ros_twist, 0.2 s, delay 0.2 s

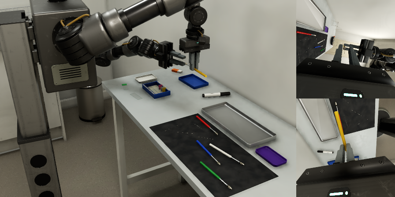R 532 -110 238, 0 0 -100, -100 -9 0, 7. L 526 -9 231, 43 -90 -3, 0 -3 100, 20. Camera -36 -1265 751, 27 85 -45, 95 -32 -3

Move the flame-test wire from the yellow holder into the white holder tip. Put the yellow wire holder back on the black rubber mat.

right_twist: {linear: {x: 0.000, y: 0.000, z: 0.000}, angular: {x: 0.00, y: 0.00, z: 0.00}}
right_gripper: {position: 0.000}
left_twist: {linear: {x: 0.000, y: 0.000, z: 0.000}, angular: {x: 0.00, y: 0.00, z: 0.00}}
left_gripper: {position: 0.007}
